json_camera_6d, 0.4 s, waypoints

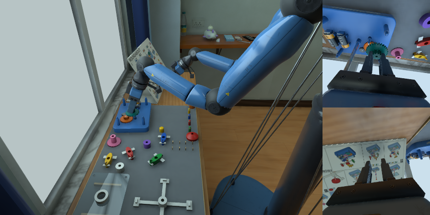R 27 -171 1221, -72 56 40, -3 56 -83, 30. L -138 4 934, -34 77 54, -9 55 -83, 22. Base. Camera 1502, -4 -83 -55
{"right": {"position": [0.027, -0.171, 1.221], "rotation": [0.688, 0.613, 0.388, -0.027, 0.556, -0.831], "gripper": 0.030}, "left": {"position": [-0.138, 0.004, 0.934], "rotation": [0.937, 0.329, 0.115, -0.089, 0.546, -0.833], "gripper": 0.022}, "base": [0.000, 0.000, 0.000]}

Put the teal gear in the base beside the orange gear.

{"right": {"position": [0.028, -0.172, 1.221], "rotation": [0.688, 0.613, 0.388, -0.026, 0.556, -0.831], "gripper": 0.030}, "left": {"position": [-0.132, -0.005, 0.960], "rotation": [0.937, 0.330, 0.115, -0.091, 0.549, -0.831], "gripper": 0.000}, "base": [0.000, 0.000, 0.000]}
